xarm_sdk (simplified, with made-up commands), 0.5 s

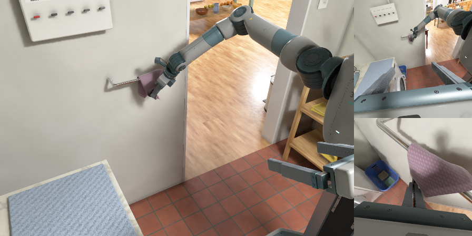R 379 -894 968, 32 -44 -84, -81 -58 0, 4. L 443 26 1331, -5 -86 -51, -100 7 -3, 128. Camera 891 294 1763, -39 -71 -59, -88 48 0
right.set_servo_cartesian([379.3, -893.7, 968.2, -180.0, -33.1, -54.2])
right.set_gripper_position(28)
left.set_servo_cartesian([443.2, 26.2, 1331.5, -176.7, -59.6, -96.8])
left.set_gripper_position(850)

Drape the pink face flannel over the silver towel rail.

right.set_servo_cartesian([379.4, -893.6, 967.9, -180.0, -33.1, -54.2])
right.set_gripper_position(0)
left.set_servo_cartesian([443.4, 26.2, 1331.4, -176.6, -59.6, -96.9])
